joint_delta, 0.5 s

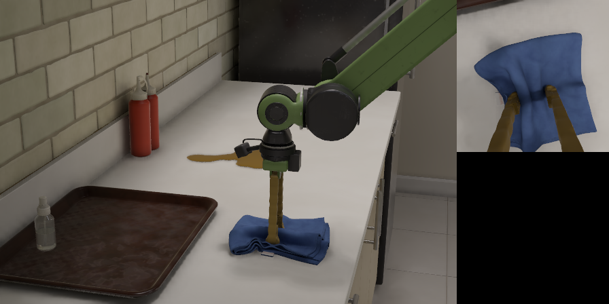R joints -7 11 132 0 89 5, 581 66 24, 0 0 -100, 3 -100 0, 44. Torso joints 181. Camera 300 1436 655, 25 -91 -32, -96 -27 0

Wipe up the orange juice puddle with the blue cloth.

R501503502496501499477
